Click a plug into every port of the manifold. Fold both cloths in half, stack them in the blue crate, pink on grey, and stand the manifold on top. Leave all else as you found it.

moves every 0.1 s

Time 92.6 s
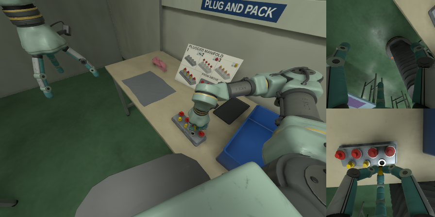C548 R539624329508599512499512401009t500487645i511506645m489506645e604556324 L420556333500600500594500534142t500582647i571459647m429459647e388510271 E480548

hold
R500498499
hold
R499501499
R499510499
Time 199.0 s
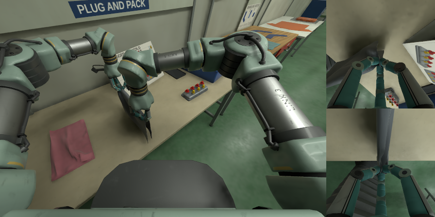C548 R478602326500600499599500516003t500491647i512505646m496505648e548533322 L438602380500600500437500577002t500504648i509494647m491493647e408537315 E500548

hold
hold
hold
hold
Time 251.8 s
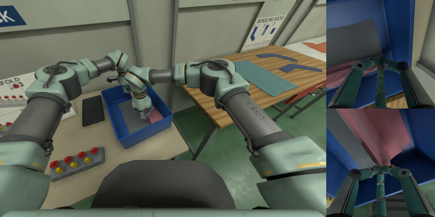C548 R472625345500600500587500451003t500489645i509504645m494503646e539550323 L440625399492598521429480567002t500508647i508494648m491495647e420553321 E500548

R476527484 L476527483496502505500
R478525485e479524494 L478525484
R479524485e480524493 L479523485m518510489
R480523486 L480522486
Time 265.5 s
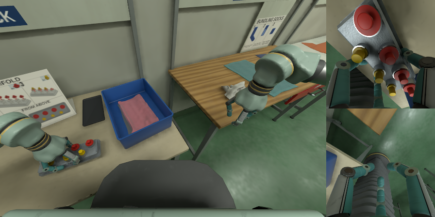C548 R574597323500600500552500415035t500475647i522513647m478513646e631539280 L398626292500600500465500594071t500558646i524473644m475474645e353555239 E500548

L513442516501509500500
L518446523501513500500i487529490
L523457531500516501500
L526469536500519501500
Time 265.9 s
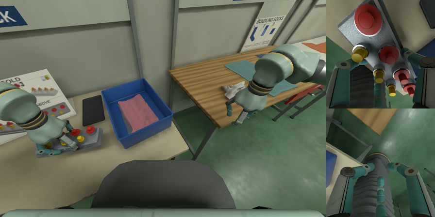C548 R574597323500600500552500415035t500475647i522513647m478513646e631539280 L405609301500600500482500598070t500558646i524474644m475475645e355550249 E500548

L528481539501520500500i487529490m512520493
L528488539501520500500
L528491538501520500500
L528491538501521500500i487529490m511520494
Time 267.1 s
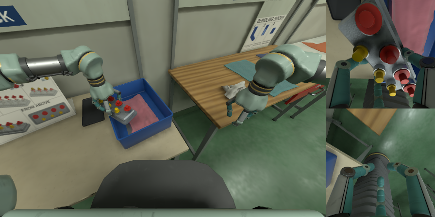C548 R574597322499600500552500415035t500475647i522513647m478513646e631538279 L435607346500600499559501581070t500559646i525475644m475475645e381538298 E500548

L527502538502521500500i488530490m509520495
L527503538501520500500
L527505538501520500500
L525509536501519499500
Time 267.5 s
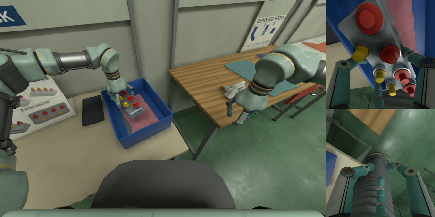C548 R574597322499600500552500415035t500475647i522513647m478513646e631538279 L445610361499600499578501563070t500560646i525475645m475475645e396539309 E500548

L520519529502516499500m508520495
L514528520502511499500
L507536510501506500500
L502538503501503499500
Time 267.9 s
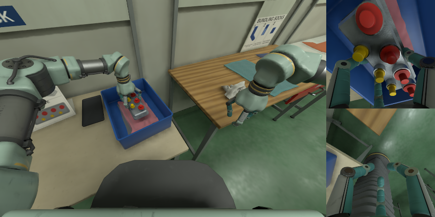C548 R574597322499600500552500415035t500475647i522513647m478513646e631538278 L450623369499600500586501551070t500560646i525475645m475476645e405546316 E500548

L499539500i488530490m507519495
L499537498501500499500
L500530498
L500522498
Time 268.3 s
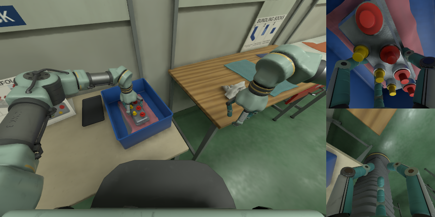C548 R574597322499600500552500415035t500475647i522513647m478513646e631538278 L450638369499600500586501551070t500560646i525475645m475476645e407555317 E500548

L500515499i489531490m506520495
L499512499
L499506498
hold
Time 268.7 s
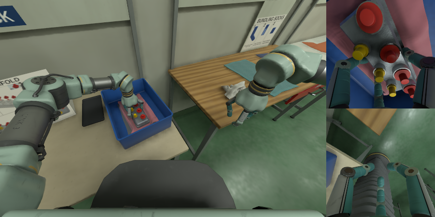C548 R574597322499600500552500415035t500475647i522513647m478513646e631538278 L450643369499600500586500551070t500560646i526476645m476476645e408560317 E500548

L500496498m504519496
hold
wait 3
L500499498t500474498i488518493m504511498
Lt500494500i498505499m501503500
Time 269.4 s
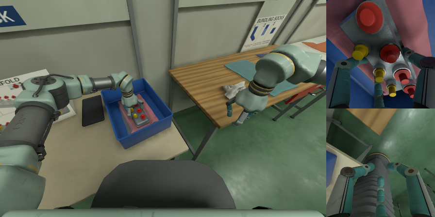C548 R574597322499600500552500415035t500475647i522513647m478513646e631538279 L450643369500600500586500551070t500560646i526476645m476476645e408560317 E500548

Lt500501500i501500500m499500500
Lt500503500i503500500m498499500
Lt500503500i503499500m496499500
Lt500504500i507498500m492498500
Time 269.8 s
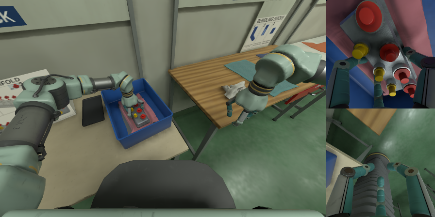C548 R574597322499600500552501415035t500475647i522513647m478513646e631539279 L450643369500600500586500551076t500564646i528473645m474474645e408560317 E500548

Lt500511500i525490501m474492501
L499499499t500513501i534488500m470490502
Lt500508500i525493500m475493501
Lt500500501i511499500
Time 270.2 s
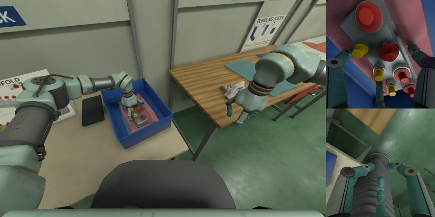C548 R574597322499600500552501415035t500475647i522513647m478513646e630539279 L450643369500600501586500551122t500576646i557463646m446466647e408560317 E500548

Lt500495500i502502500
Lt500493500m498501500
L499495498i500501500
L499483499t500497500
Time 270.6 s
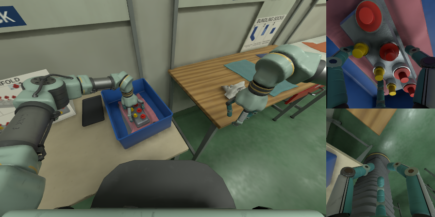C548 R574597322499600500552501415035t500475647i522513647m478513646e630539279 L450642369500600500586500551121t500569647i559465646m441466647e408560317 E500548

L499469499
L500459499
L499454498
L500447498
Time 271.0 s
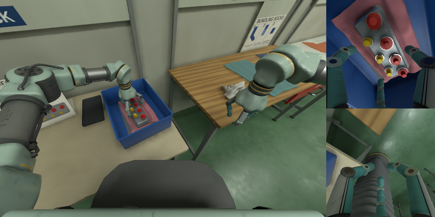C548 R574597322499600500552501415035t500475647i522513647m478513646e631539279 L450627369500600501586500551120t500568647i559466646m441466647e406552317 E500548

L499441497
L499437491502500499500
L498439482504500498500
L497444470507500496500
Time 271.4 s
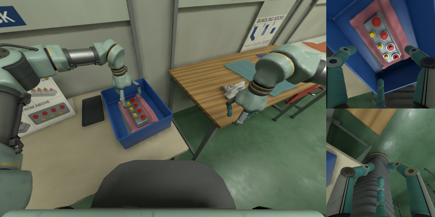C548 R574597322499600500552501415035t500475647i522513647m478513646e630539279 L450605365501600504586497551120t500568647i559466646m441466647e401538313 E500548

L497450461509500494500
L496456454511500493500
L497461453511500493500
L497469459510500494500
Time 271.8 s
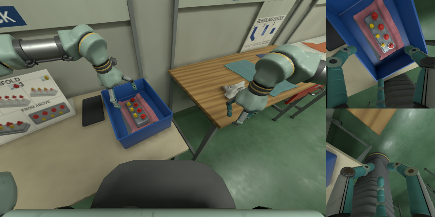C548 R574597322499600500552501415035t500475647i522513647m478513646e631539279 L449589350510598519585482549120t500568647i559466646m441466647e386531301 E500548

L498477470507500496500
L499488484
L500495494
hold
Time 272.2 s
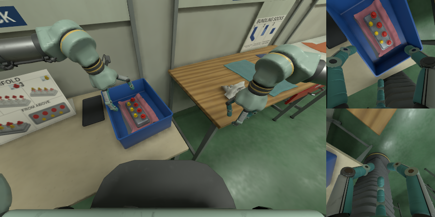C548 R574597322499600500552501415035t500475647i522513647m478513646e631539280 L449585344512596523584478549120t500568647i559466646m441466647e381529295 E500548

L500499499
hold
hold
hold
hold
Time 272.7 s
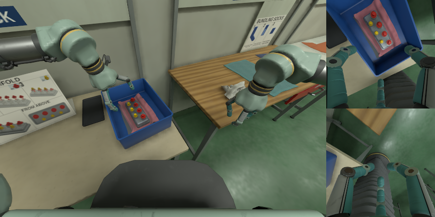C548 R574597322499600500552501415035t500475647i522513647m478513646e631539279 L449585344512597523585478549120t500568647i559466646m441466647e381529295 E500548

L499499498
hold
hold
hold
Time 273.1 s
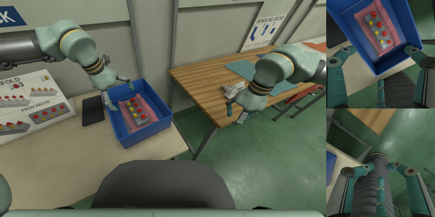C548 R574597322499600500552501415035t500475647i522513647m478513646e631539279 L449585344512597523585478549120t500568647i559466646m441466647e380529295 E500548

hold
hold
hold
hold
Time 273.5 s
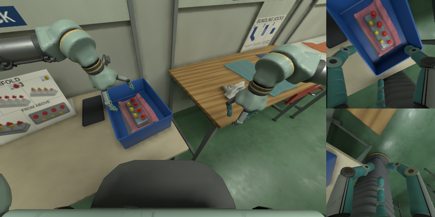C548 R574597322499600500552501415035t500475647i522513647m478513646e631539279 L449585344512597523585478549120t500568647i559466646m441466647e380529295 E500548

done
